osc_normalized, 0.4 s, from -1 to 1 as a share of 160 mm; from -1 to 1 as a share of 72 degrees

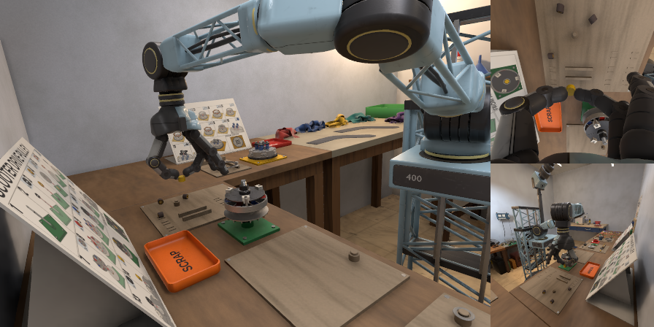R 602 -458 114, 1 -1 -100, -98 20 -1, 9, tips 0 -20 159, 30 103 172, 0 13 160, -30 104 172. Base. Camera 950 186 321, -64 -73 -26, -73 67 -9

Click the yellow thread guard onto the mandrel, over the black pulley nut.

[-0.214, 0.593, 0.259, 0.000, 0.000, 0.000, 1.00, 0.000, 0.000, 0.000, 0.000, -0.034, 0.015, 0.000, 0.000, 0.000, 0.000, -0.030, 0.016, 0.000, 0.000, 0.000]
